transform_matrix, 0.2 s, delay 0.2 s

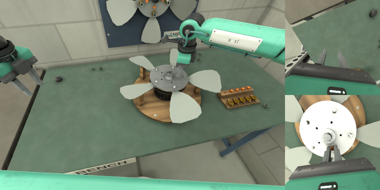R 606 -142 131, -1 0 -100, 97 -23 -1, 12. L 423 395 205, 0 0 -100, 97 -25 0, 40. Base. Head 3 50. Camera 132 5 532, 64 3 -77, 5 -100 0
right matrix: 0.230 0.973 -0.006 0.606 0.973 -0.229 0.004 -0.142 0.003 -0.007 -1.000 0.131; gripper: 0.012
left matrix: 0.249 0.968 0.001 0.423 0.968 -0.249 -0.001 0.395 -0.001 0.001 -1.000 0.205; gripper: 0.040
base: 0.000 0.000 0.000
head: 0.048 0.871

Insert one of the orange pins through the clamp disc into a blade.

right matrix: 0.230 0.973 -0.006 0.606 0.973 -0.230 0.004 -0.142 0.003 -0.007 -1.000 0.119; gripper: 0.000
left matrix: 0.250 0.968 0.001 0.423 0.968 -0.250 -0.002 0.395 -0.002 0.001 -1.000 0.205
head: 0.045 0.872
